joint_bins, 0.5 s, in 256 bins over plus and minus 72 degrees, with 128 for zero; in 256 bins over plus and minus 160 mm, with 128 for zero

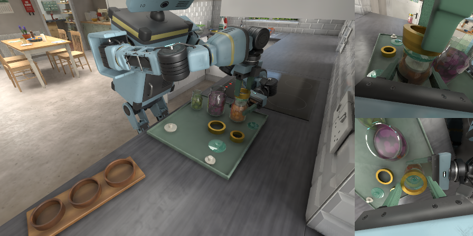R joints 113 2 -80 66 -91 100 -100, 538 23 1059, -1 1 -100, 28 96 1, 64. L joints 79 20 -59 60 -50 79 -86, 536 17 971, -33 -91 -27, -94 34 1, 71. Torso joints 457. Base. Camera 742 -659 1381, -53 63 -57, 78 63 -2

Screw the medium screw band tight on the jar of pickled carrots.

125 128 126 129 126 125 128 125 128 128 128 128 128 128 128 142 128 128 128 128
